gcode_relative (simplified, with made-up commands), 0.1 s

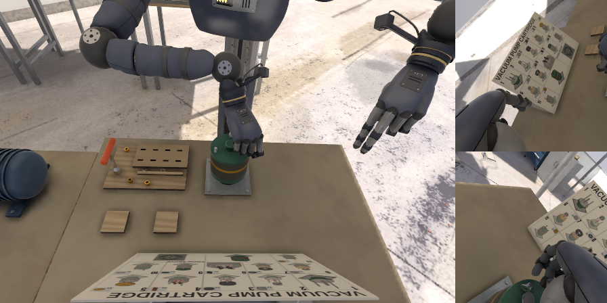R 408 120 989, 0 0 -100, 71 70 0, 14, tips 17 26 106, 17 67 107, 6 43 74, -10 42 65, -22 40 58. L 422 370 1150, 0 0 -100, -91 42 0, 96, tips 15 12 123, 23 -105 125, 7 -106 126, -10 -40 66, -21 -39 60. Base. Camera 864 145 1490, -65 -11 -75, -23 97 6

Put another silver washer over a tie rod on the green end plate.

T1 G91 G1 X0.3 Y-0.3 Z8.5 A0.0 B0.0 C0.5 S14.7
